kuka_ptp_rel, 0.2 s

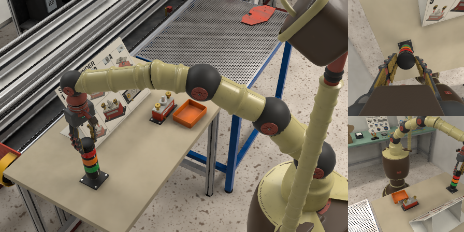R joints -34 45 9 51 0 74 32, 683 436 211, 1 0 -100, 4 -100 0, 54. Torso joints 174. Base. Camera -318 938 1383, 52 -49 -70, -69 -72 -2

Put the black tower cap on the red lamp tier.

PTP_REL {A1 -0.10, A2 -0.06, A3 0.06, A4 0.01, A5 -0.21, A6 -0.01, A7 22.17}
GRIP(43.9)
